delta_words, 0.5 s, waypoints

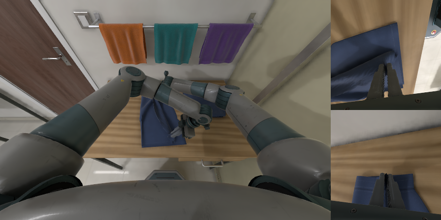R -77 651 666, -38 75 55, 89 45 0, 8. L 48 640 268, -47 88 0, 0 0 -100, 8. Base. Head 0 54. Camera 1483, 0 82 58, 100 0 0

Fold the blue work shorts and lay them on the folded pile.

R right 3 down 4 close 4 L right 5 down 12 close 1 E500500
